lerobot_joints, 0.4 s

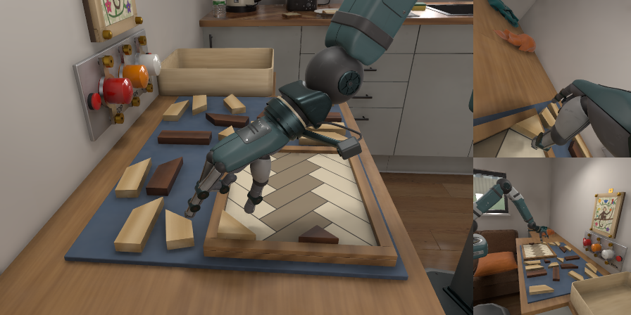R joints -2 38 110 -22 -10, 682 35 73, 30 -9 -95, 94 17 28, 54, tips 15 0 124, 15 94 127, 6 44 74. Torso joints 578. Base. Camera 773 446 382, -24 -85 -48, -96 28 -2
{"j1.pos": -2.3, "j2.pos": 38.2, "j3.pos": 110.4, "j4.pos": -22.2, "j5.pos": -9.8, "grip.pos": 56, "thumb_x.pos": 15.0, "thumb_y.pos": 0.2, "thumb_z.pos": 124.4, "index_x.pos": 15.1, "index_y.pos": 93.8, "index_z.pos": 126.6, "middle_x.pos": 6.2, "middle_y.pos": 43.7, "middle_z.pos": 74.0, "t1.pos": 577.7, "forward.pos": 0.0, "left.pos": 0.0, "turn_left.pos": 0.0}

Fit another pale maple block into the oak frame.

{"j1.pos": 1.0, "j2.pos": 45.2, "j3.pos": 90.1, "j4.pos": 3.5, "j5.pos": 2.5, "grip.pos": 38, "thumb_x.pos": 15.0, "thumb_y.pos": 11.7, "thumb_z.pos": 124.4, "index_x.pos": 15.2, "index_y.pos": 82.3, "index_z.pos": 125.4, "middle_x.pos": 6.4, "middle_y.pos": 43.6, "middle_z.pos": 74.8, "t1.pos": 577.6, "forward.pos": 0.0, "left.pos": 0.0, "turn_left.pos": 0.0}
